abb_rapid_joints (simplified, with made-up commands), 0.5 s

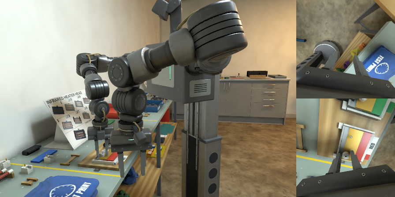R joints 90 -3 -116 95 -64 -2 110, 446 -2 56, 0 0 -100, -98 22 0, 29. L joints 106 52 -120 119 -70 1 45, 443 357 146, 0 0 -100, 94 -34 0, 48. Torso joints 831. Base. Camera 641 868 461, -44 -88 -18, -89 45 -2
T_ROB_R: MoveAbsJ [90.1,-3.0,-115.8,94.5,-64.4,-1.7,109.8], v10, fine, tool0;
T_ROB_R: g_MoveTo 28.6;
T_ROB_L: MoveAbsJ [105.6,51.6,-119.8,118.6,-70.2,0.6,44.8], v10, fine, tool0;
T_ROB_L: g_MoveTo 48.4;
Set_torso [830.9];
Set_base [0.0,0.0,0.0];

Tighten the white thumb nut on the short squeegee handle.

T_ROB_R: MoveAbsJ [94.8,-6.1,-124.6,95.4,-55.0,1.7,51.8], v80, fine, tool0;
T_ROB_L: MoveAbsJ [104.9,51.5,-120.0,118.2,-69.7,-0.1,44.6], v10, fine, tool0;
Set_torso [836.3];
